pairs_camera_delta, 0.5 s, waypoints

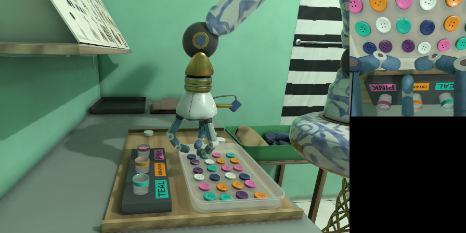R 47 86 515, -2 96 28, -43 24 -87, 23, tips 0 -20 132, 17 10 132, -17 10 132. Base. Camera 1092, 2 -96 -28

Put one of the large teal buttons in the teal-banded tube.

position x=+47 y=+16 z=+17 rotation rx=-0.2 ry=+12.9 rz=+3.4 grip=+1 thumb thumb_x=+0 thumb_y=+0 thumb_z=+0 index index_x=+1 index_y=+0 index_z=+1 middle middle_x=+0 middle_y=+0 middle_z=+0 | base forward=+0 left=+0 turn_left=+0.0
